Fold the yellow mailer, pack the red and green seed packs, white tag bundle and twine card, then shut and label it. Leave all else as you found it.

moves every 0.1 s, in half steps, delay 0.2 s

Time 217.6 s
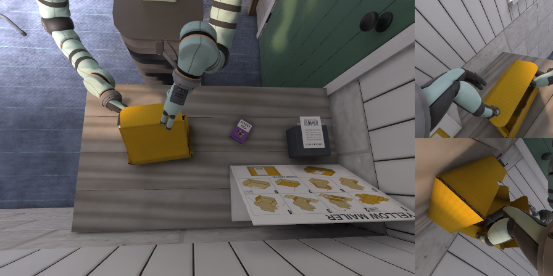C578 R448658283501499400599489501000t513535603i518544603m503546605e380662384 L480633293471596506520500598053t513494605i518428606m503428605e518651351

L469504490521490523500e515492487
L473504492519492521500e515490487
L484502495513494513500e515494491
Rt503522489i498479486m501496498 L494498500504496508500e514496493
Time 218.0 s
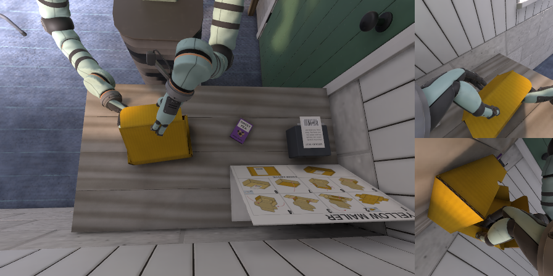C578 R448658283501499400599489501000t513535603i518544603m503546605e380662384 L473634291455587519513486598053t513494605i518428606m503428605e521649348

hold
hold
L502498502500500500500
hold
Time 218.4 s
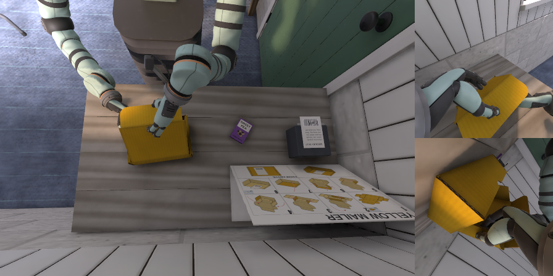C578 R448658283501499400599489501000t513535603i518544603m504546605e379662384 L471635291452585520512483598053t513494605i518428606m503428605e523648347

L498504500e506500500
L492514500e518502501
L488522501500498500500e524502503
L486526499e524502503
Rt501512495i499489494m500498499 L490520501500498500500e520502503
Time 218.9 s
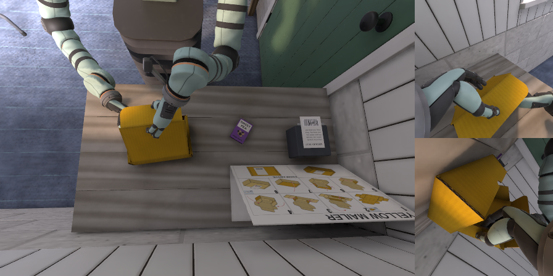C578 R448658283501499400599489501000t513535603i518544603m504546605e379662384 L470638291452585520511483598053t513494605i518428606m503428605e526649347

Rt499500500i500499500m500499500 L498508502e510500501
Rt500499500i500501500m500501500
Rt500499500i501501500m500502500
Rt501499500i501502500m500503500
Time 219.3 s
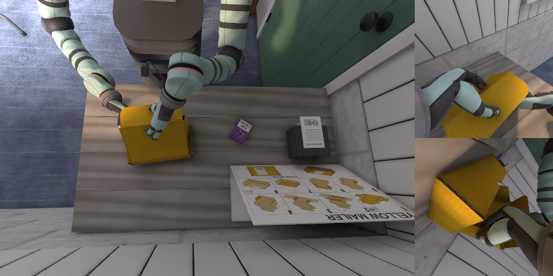C578 R448658283501499400599490501001t513532604i517545603m504547605e380662384 L468641291452585520510483598053t513494605i518428606m503428605e529649348

Rt501498500i500503500m500503500
Rt500494500i500507501m500505500
Rt500493500m500505500
Ri500505501
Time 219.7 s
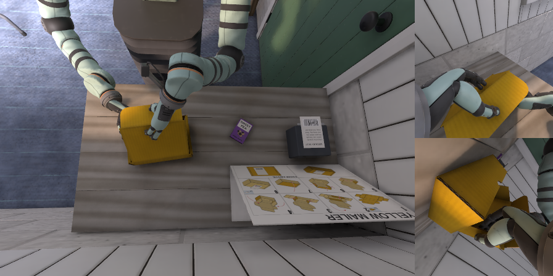C578 R448658283501499400599490501007t513529604i518548603m504550605e380662384 L468641291452585520510483598053t513494605i518428606m503428605e529649348

Ri500503501
R497498522t500499501 Lt499499499
R492498559
R485494575506496500500t500494500i500507500m500507500 L500496502
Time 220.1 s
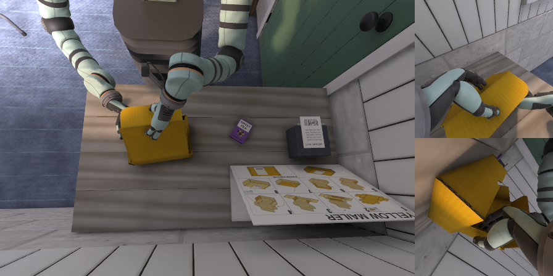C578 R447659284501499400599490501018t513524604i518554605m504554605e379662386 L468641290452585520510483598053t513494605i518428606m503428605e529649348

R480492567518486499500t500493500i500509500m500508500
R473492548528480496500t500493500
R457494525532478496500 Lt500501501
R448494507530478496500
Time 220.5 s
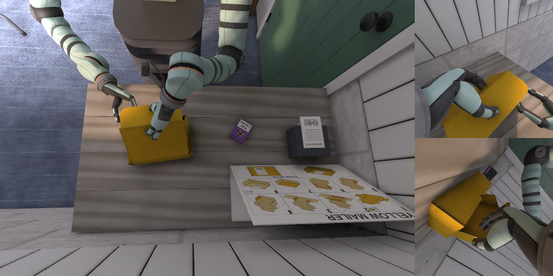C578 R443658299509512401599488508031t513518604i518561605m504561605e365656392 L468641291452585519510483598053t512493604i518428606m503427605e529648347

R445494493530478496500
R454494477532476496500
R469496458532478496500
R485498445532480496500
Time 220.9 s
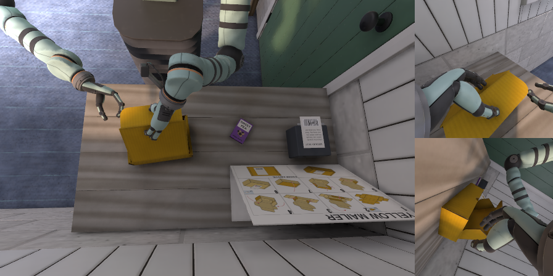C578 R433658298527533410596481522034t513516605i518563605m504562605e345630378 L468641290452585520510483598054t512494605i518428606m503428605e529648347

R496496440532478498500 Lt501496500i500503500m500502500
R500494440530478498500 Lt501494500i500504500
R502496440530480498500
R515502445528482500500 Lm500502500
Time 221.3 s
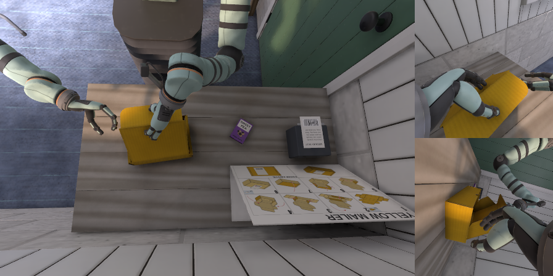C578 R431659285542551425591472531034t513516605i518563605m504562605e347605354 L468641290452585520510483598050t513492605i518430606m504428605e529648347

R535508452520486501500
R540510463510492501500
R525504482 Lt499499500
R510500495 Lt499501500i500499500m500501500
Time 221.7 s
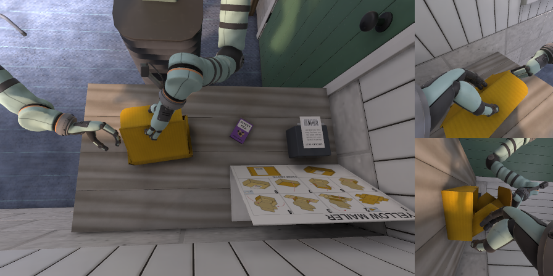C578 R437662274550562439587466536034t513516605i518563605m504562605e360600339 L468641290452585520510483598047t514489605i518432606m504428605e529648347

Lt499502500i500498500
R502496502500500500500 Lt499503500
Li500498500
Lt500503500
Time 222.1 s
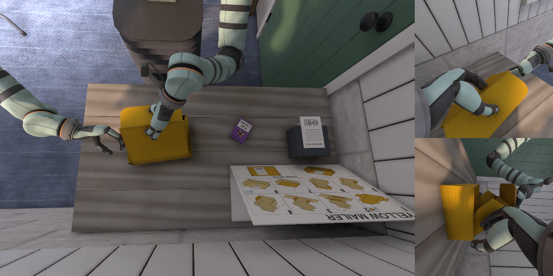C578 R438662273550562439587466536034t513516605i518563605m504562605e361600338 L468641290452585519510483598049t513491605i518430606m504428605e529649348

Lm499500500
R502496504 Li500499500
R504496504 L502498504
hold
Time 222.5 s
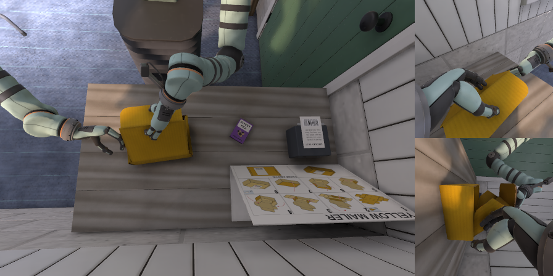C578 R438662273550562439587466536034t513516605i518563605m504562605e361600338 L468641290452585520510483598052t513493605i518429606m503428605e529649348

Lt500497500i500502500m500502500
L502498502t500494500i500503500
hold
Li500502500
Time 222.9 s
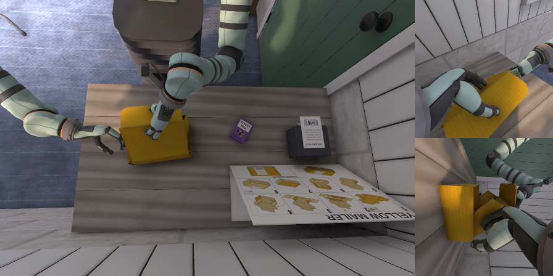C578 R439662273550562439587466536034t513516605i518563605m504562605e361600338 L468641291452585519510483598050t513492605i518430606m503428605e529649348

Lt500499500i499500500
Lt499502500i500498500m500501500
R506504502 L502498502498500500500t499503500
R512516499 L502498504496500500500e514498499
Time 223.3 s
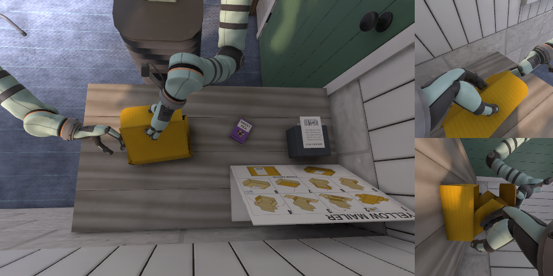C578 R439662273550562439587466536034t513516605i518563605m504562605e361600338 L468641290452585519510484598048t513490605i517431606m503428605e529649348

R510522499 L502498504496498500500t499501500e520496497
R504520502500500500500 L502498504496498500500i500501500m500502500e518496497
R502512504 L500502506488500499500i500499500m500500499e514506507
R502508502 L500506508478500497500i500501500m500502500
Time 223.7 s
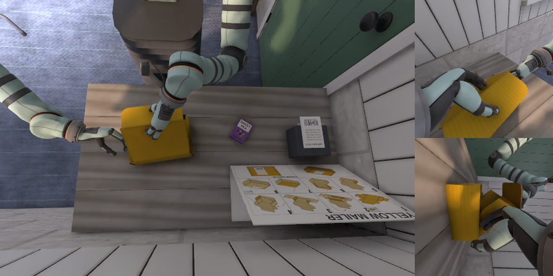C578 R440666273550562439586465536034t513516605i517563605m504562605e363604337 L468641291452586517509486599050t513492605i518430606m503429605e532648347

Ri501498501 L500508508474500496500
Ri503498501 L500510506472500496500
L500512504474500498500
Ri504497501 L502512504478500497500
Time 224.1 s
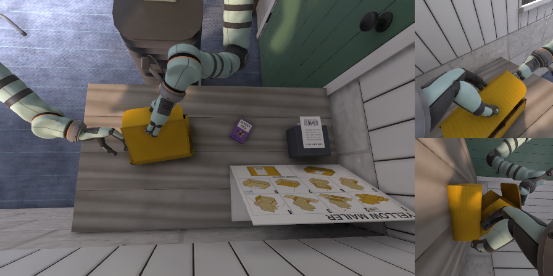C578 R440667273551561439586465536034t513516605i515564605m504562605e363604337 L468643292455589500509505599049t513491605i518430606m503430605e535652353

Ri504497500 L502512502478500497500
Ri503497500 L502512502478500497500
L502516498478500497500
Ri503497500 L502522494478500497500
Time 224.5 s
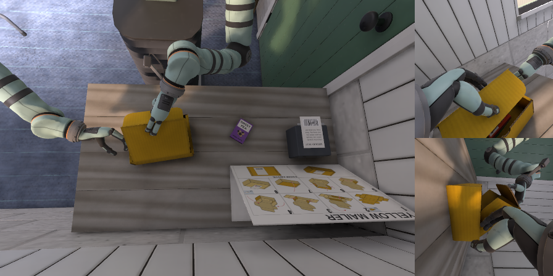C578 R440666273551561439586465536034t513516605i516563606m504562605e363604337 L468646292457589484510522597048t514492605i518430606m503430605e538656358

L503528488486500499500t499501500i500498500m500498500
Ri504497500 L505528484t499502500m500497500
Ri504496500 L505528488496500498500i500498500
L502526496490500499500t498500499
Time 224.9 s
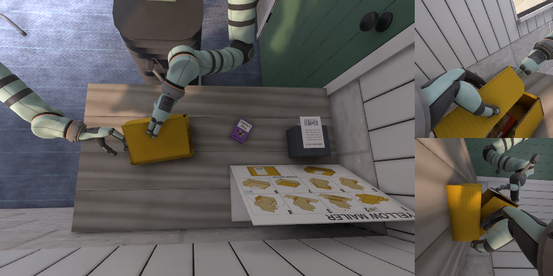C578 R440666273551561439586464536034t513516605i517563605m504562605e363604337 L469652289458587475510532594053t514494605i518429606m503429605e541657362

L502518498490500499500t497499499
L502510500494500498500t497498499
Ri504496500 Lt496497500
hold
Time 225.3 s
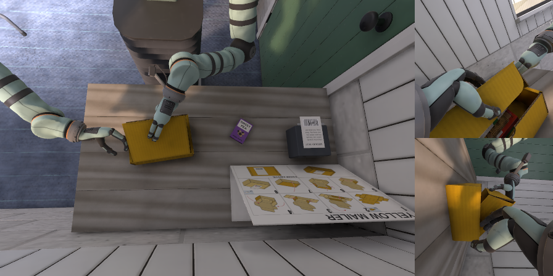C578 R440666273551561439586464536034t513516605i517563606m504562605e363604337 L469655289459586470511537592055t515496604i518428606m503428605e543658364

Ri504496499 Lt496496500
hold
Lt496496500
Ri504495500
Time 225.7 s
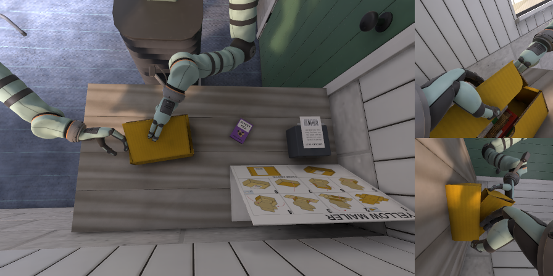C578 R440666273551561439586464536034t513516605i518563605m504562605e363604337 L469655289459586470511537592054t514494604i518428606m503428605e543658364

hold
Lt496497500
L504504502496498500500m500501500
L504510508492498498500
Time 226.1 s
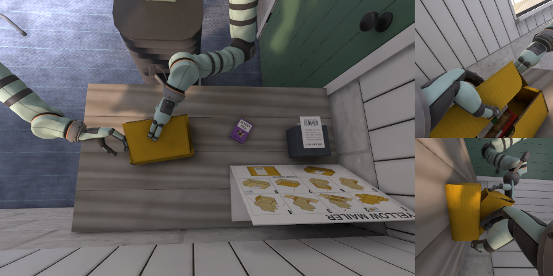C578 R440666273551561439586464536034t513516605i518563605m504562605e363604337 L469655289459586470511537592053t513494604i518428606m503427605e543658365

Ri503495500 L505514512494498498500
L503514514
L503512514506500502500t497501500i500499499m500500499
L503512510516500503500t497501500
